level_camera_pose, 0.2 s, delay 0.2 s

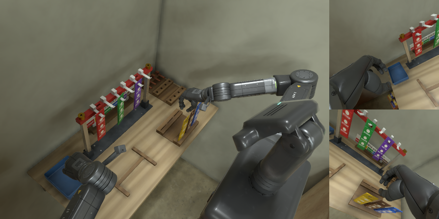R 198 874 797, -9 99 8, -80 -12 59, 13, tips 15 33 124, 24 60 126, 7 61 125, -10 40 66, -21 39 59. L -176 804 421, -1 98 22, 81 14 -57, 31, tips 15 -23 125, 24 -70 125, 6 -70 125, -10 -40 66, -22 -39 59. Base. Camera 1127, 8 74 66, 99 -11 0
R549719449491599508420488559013t500500500i500500500m500500500r500500500l500500500 L456701355499598522581514443031t500500500i500500500m500500500r500500500l500500500 B500500500

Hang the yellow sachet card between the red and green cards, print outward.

R556726449491599507420489559013 Lr500499500
